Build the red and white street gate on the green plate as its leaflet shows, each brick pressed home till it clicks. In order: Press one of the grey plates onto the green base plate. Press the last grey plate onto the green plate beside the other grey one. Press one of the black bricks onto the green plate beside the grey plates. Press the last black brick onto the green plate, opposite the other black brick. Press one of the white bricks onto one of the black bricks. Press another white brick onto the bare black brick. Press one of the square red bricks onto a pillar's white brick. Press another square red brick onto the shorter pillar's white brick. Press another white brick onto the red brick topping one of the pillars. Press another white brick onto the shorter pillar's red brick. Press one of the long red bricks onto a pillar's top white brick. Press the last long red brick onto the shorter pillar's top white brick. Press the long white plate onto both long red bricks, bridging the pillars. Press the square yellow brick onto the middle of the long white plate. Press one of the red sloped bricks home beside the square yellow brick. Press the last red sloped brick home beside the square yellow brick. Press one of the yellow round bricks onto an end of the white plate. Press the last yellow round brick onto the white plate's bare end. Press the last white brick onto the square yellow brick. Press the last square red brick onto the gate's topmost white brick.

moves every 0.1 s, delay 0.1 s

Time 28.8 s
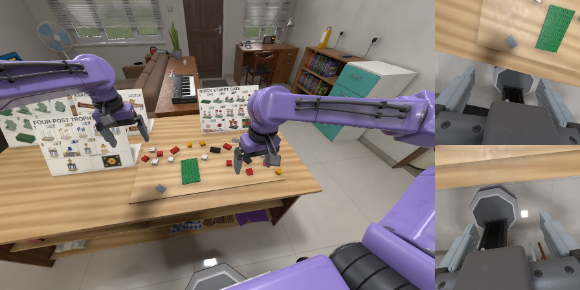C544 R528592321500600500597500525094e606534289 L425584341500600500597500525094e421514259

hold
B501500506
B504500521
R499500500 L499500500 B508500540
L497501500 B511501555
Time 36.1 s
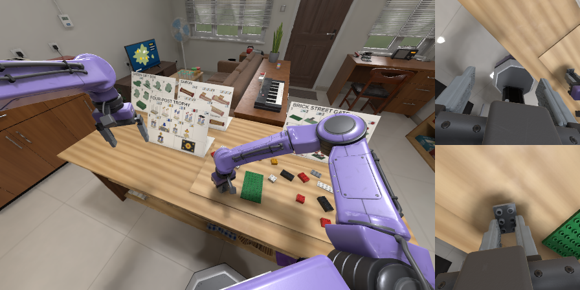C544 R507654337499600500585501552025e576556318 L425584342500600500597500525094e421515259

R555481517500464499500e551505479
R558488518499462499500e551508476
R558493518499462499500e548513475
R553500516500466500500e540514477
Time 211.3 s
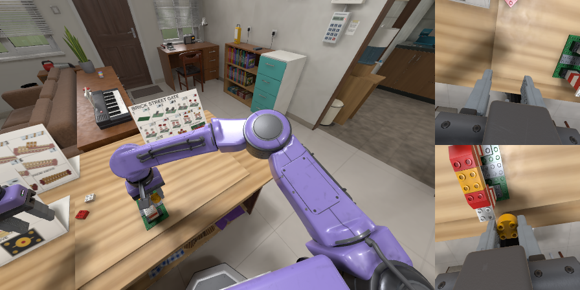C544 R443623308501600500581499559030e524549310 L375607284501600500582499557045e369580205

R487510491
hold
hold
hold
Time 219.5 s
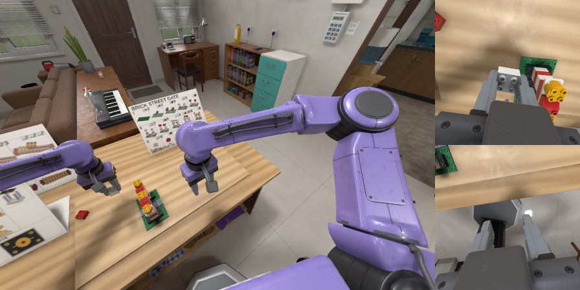C544 R487607311500600500580500559045e570538313 L400629320500600501585500553030e378542245

L564480490499494500500
L550489493
L537497495500497499500
L522501497
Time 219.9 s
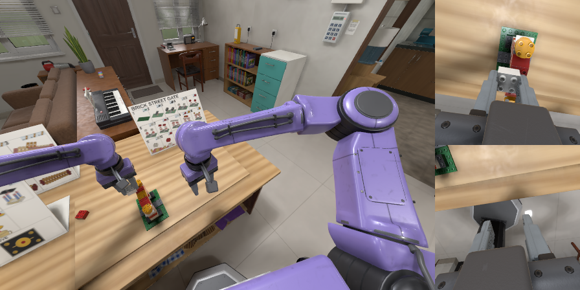C544 R487607311500600500580500559045e570538313 L420622317499600500581501559030e385534248

hold
hold
hold
hold
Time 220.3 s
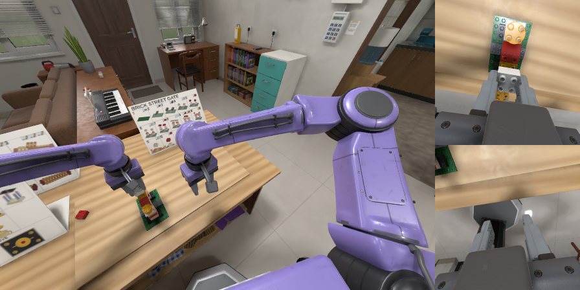C544 R487607311500600500580500559045e570538313 L426622316500600500580500560030e387533250

L501504500
L501508499500501500500
L501512499
L500514499
L500512500
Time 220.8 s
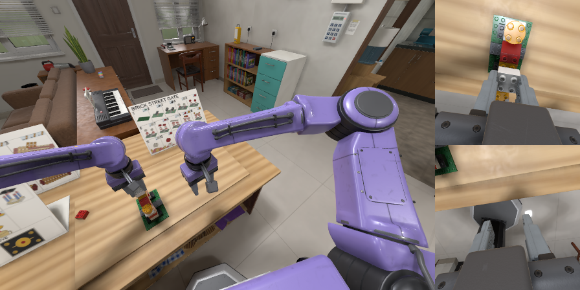C544 R487607311500600500580500559045e570538313 L426624316500600500581500559030e387533251

L500509500
L500505500
hold
hold
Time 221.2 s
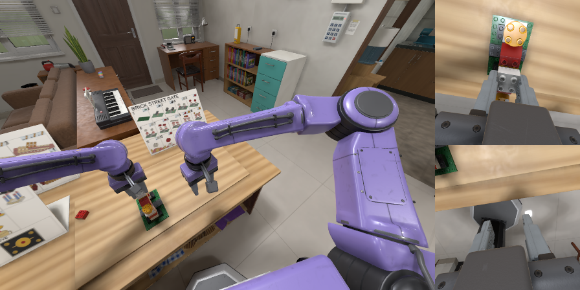C544 R487607311500600500580500559045e570538313 L426627316500600500581500559030e387534252

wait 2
L500505500e499504503
L500509500e498506504
L500511500
L500513500
